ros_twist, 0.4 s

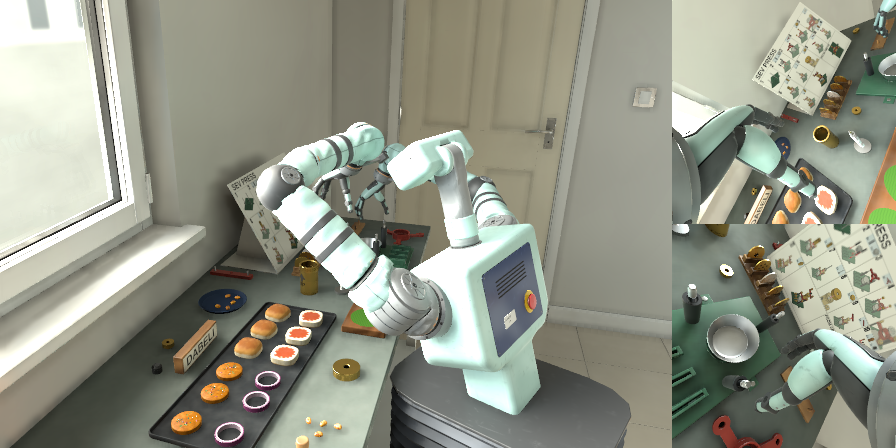R 622 -365 921, -11 -21 -97, 74 63 -22, 71, tips 12 -2 105, 18 81 105, 4 81 105. L 468 14 1086, 0 0 -100, -100 0 0, 81, tips 13 10 103, 18 -89 104, 3 -90 105. Base. Camera -367 996 1531, 60 -71 -36, -76 -65 1

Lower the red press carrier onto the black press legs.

right_twist: {linear: {x: 0.027, y: -0.097, z: -0.035}, angular: {x: 0.06, y: -0.13, z: -0.72}}
right_gripper: {position: 0.070}
right_thumb: {thumb_x: 0.000, thumb_y: 0.000, thumb_z: 0.000}
right_index: {index_x: 0.000, index_y: 0.000, index_z: 0.000}
right_middle: {middle_x: 0.000, middle_y: 0.000, middle_z: 0.000}
left_twist: {linear: {x: 0.000, y: 0.000, z: 0.000}, angular: {x: 0.00, y: 0.00, z: 0.00}}
left_gripper: {position: 0.081}
left_thumb: {thumb_x: 0.000, thumb_y: 0.000, thumb_z: 0.000}
left_index: {index_x: 0.000, index_y: 0.000, index_z: 0.000}
left_middle: {middle_x: 0.000, middle_y: 0.000, middle_z: 0.000}
cmd_vel: {linear: {x: 0.000, y: 0.000}, angular: {z: 0.000}}
